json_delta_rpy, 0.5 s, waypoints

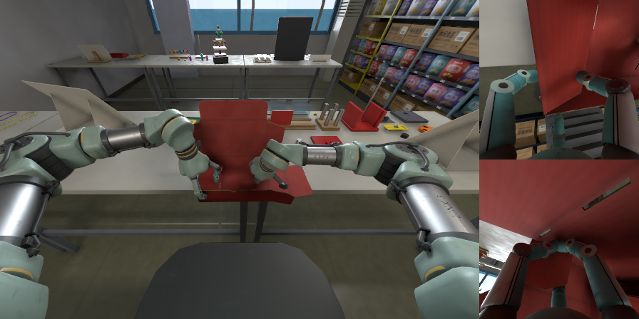R 551 -71 15, 48 14 -87, -27 96 0, 0, tips 0 -8 143, 3 1 143, -10 5 145. L 459 120 59, 0 -20 -98, 51 -84 17, 66, tips 0 39 147, 35 -22 147, -36 -21 147. Base. Head 0 42. Camera 105 1 508, 74 0 -68, 0 -100 0

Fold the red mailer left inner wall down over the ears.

{"right": {"position": {"x": -3.4, "y": -1.8, "z": -17.5}, "rotation": {"roll": 0.1, "pitch": 1.7, "yaw": -0.1}, "grip": 0.24, "thumb": {"thumb_x": 0.0, "thumb_y": 23.6, "thumb_z": -16.2}, "index": {"index_x": -30.4, "index_y": -16.7, "index_z": -29.7}, "middle": {"middle_x": 33.3, "middle_y": -18.7, "middle_z": -30.7}}, "left": {"position": {"x": -4.0, "y": 2.2, "z": -27.6}, "rotation": {"roll": 11.4, "pitch": 0.1, "yaw": 0.0}, "grip": 0.34, "thumb": {"thumb_x": 0.0, "thumb_y": -6.9, "thumb_z": -1.0}, "index": {"index_x": -7.9, "index_y": 5.5, "index_z": -2.0}, "middle": {"middle_x": 8.0, "middle_y": 5.1, "middle_z": -2.2}}}
